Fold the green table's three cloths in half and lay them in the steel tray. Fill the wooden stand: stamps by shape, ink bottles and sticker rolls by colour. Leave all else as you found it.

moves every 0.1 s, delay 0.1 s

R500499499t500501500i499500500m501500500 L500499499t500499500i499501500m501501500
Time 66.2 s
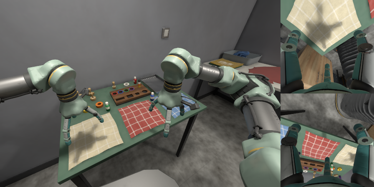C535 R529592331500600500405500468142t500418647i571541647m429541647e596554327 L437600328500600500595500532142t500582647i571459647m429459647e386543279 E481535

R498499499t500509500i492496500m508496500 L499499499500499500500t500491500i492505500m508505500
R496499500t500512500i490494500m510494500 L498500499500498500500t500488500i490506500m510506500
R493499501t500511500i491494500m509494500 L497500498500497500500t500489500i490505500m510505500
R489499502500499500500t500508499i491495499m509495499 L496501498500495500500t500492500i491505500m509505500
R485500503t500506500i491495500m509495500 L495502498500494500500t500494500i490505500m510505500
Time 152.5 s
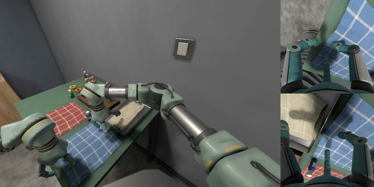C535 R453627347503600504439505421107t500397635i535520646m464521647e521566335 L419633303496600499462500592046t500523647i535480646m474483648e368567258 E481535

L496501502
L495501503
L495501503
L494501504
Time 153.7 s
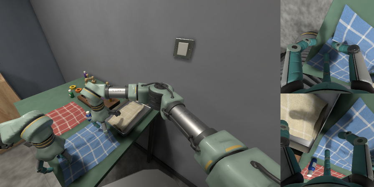C535 R453627347503600504439505421107t500397635i535520646m464521647e521566335 L414633306496600499462499592044t500523647i535480646m478484647e368567257 E481535

hold
hold
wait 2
L500500500501500501500
L500500500501500502500
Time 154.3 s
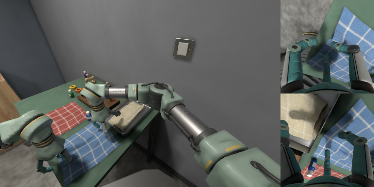C535 R453627347503600504439505421107t500397635i535520646m464521647e521566335 L414633307495600500462499592044t500523647i535480646m478485647e368567257 E481535

hold
L500500499501500503500
L500499499502500503500
L500499499502499503500
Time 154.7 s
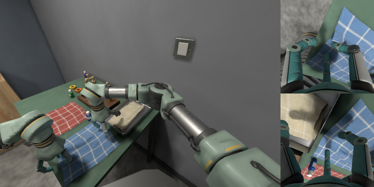C535 R453627347503600504439505421107t500397635i535520646m464521647e521566335 L414633307493600501462497592043t500523647i535480646m479486647e368566257 E481535

L500499499502499503500
L501499499503500503500
L501499499503500504500
L501499499503500504500
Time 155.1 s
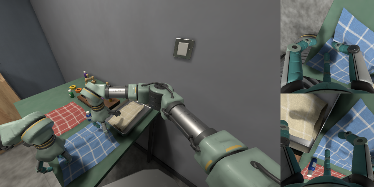C535 R453627347503600504439505421107t500397635i535520646m464521647e521566335 L414633306491599504462493592043t500523647i535480646m479486647e368566257 E481535

L501499499503500504500
L502499499503500504500
L502499498503500504500
L502499498502500504500
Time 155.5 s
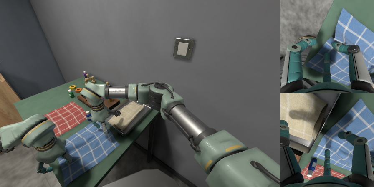C535 R453627347503600504439505421107t500397635i535520646m464521647e521566335 L414632306487599507462489592042t500523647i535480646m479486647e368566258 E481535

L502499498502499504500
L502499498502499504500
L502499498503500504500
L503499498
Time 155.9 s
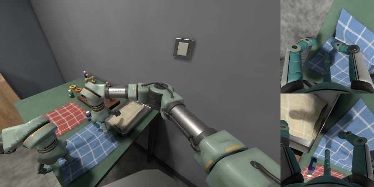C535 R453627347503600504439505421107t500397635i535520646m464521647e521566335 L414632306483598509462485591042t500523647i535480646m479488647e369565259 E481535

L503499498
L504499497
L505499496
L507499496
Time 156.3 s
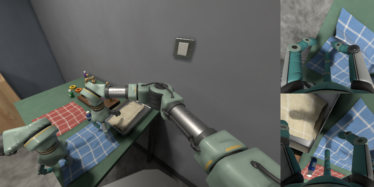C535 R454627347503600504439505421107t500397635i535520646m464521647e522566335 L415632305482598510463483591041t500523647i535480646m481489646e369565259 E481535

L508499495
L509499495
L509499494
L510499494
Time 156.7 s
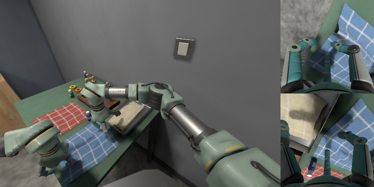C535 R454627347503600504439505421107t500397635i535520646m464521647e522566335 L418632304481598510463483591040t500523647i535480646m481490646e370565261 E481535

L510499494
L510499495
L509499495
L507499496
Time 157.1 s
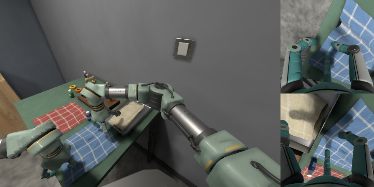C535 R454627347503600504439505421107t500397635i535520646m464521647e522566335 L420632302481598510463483591040t500523647i535480646m481490646e371566262 E481535

L506499496
L505499497
hold
L503499499
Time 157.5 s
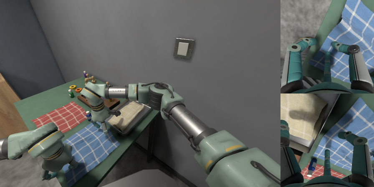C535 R454627347503600504439505421107t500397635i535520646m464521647e522566335 L422633301481598510463483591040t500523647i535480646m482490646e371566263 E481535

hold
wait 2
L501495499
L501491499
L501487499
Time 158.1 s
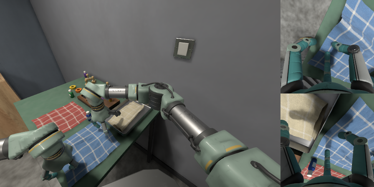C535 R454627347503600504439505421107t500397635i535520646m464521647e522566335 L422632301481598510463483591040t500523647i535480646m482490646e372566263 E481535

L501487499
L501490499
hold
hold
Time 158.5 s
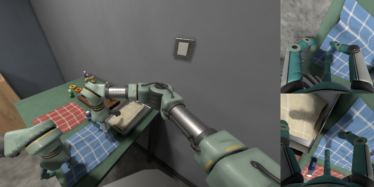C535 R454627347503600504439505421107t500397635i535520646m464521647e522566335 L422629301481598510463483591041t500523647i535480646m480489646e371564263 E481535

hold
hold
L502494500t500513500i496502500m489493500
R502499499499500500500 L501491500t500518500i501500500m484491500
R502499500498500499500 L499491501498500498500i501499500m486492500
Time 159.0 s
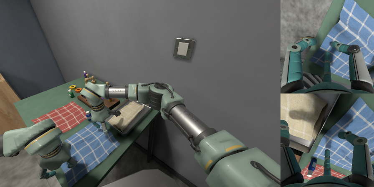C535 R454627347503600504439505421107t500397635i535520646m464521647e522566335 L422628301481598510463483591048t500529647i534481646m476486647e371563263 E481535

R501499500498500498500 L496495502495500495500
R501499500498500497500 L494498503494500493500
R501498500497500496500 L492500504493500492500
R501499501497500496500 L492500504493500492500
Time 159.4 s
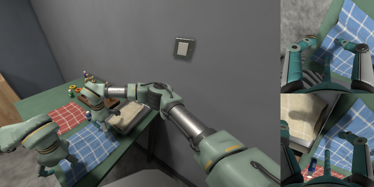C535 R454628347505600502439505421107t500397635i535520646m464521647e520566334 L421627302486599506462489592065t500540647i535479646m465480647e370563261 E481535

R501499501497500496500 L493500504493500492500
R502499501497500496500 L493500504493500492500
R501498501497500496500 L493499504493500491500
R501498501497500496500 L493499504493500491500
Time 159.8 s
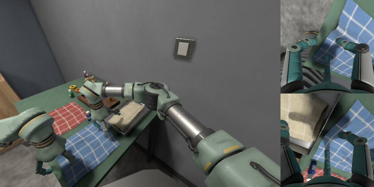C535 R454628348510599498440505420107t500397635i535520646m464521647e517565333 L419627303495600498462500592065t500541647i535479646m465480647e369564258 E481535

R501498501497500496500 L493500504493499491500
R502499500497499496500 L493500504494499492500
R502499501497500497500 L493500504494500492500
R502501500498500498500 L495501503
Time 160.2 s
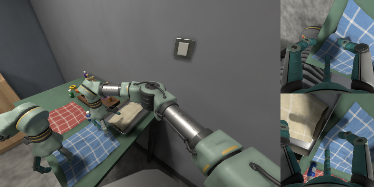C535 R454628348515599494440505420107t500397635i535520646m464521647e512563331 L416627304507599489462513592065t500541647i535479646m465480647e368565257 E481535

R501503500 L498503501
R501505499 L500505500
R502506499 L501505499
R502506499 L501505499
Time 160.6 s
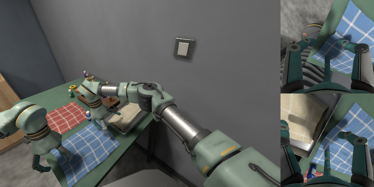C535 R454629348517598493440504420107t500397635i535520646m464521647e511564330 L415629305510598486463517591065t500541647i535479646m465480647e368566256 E481535

R502505499 L502505499
R501505499 L502506499
R502505499 L502505499
R503503498 L502503498
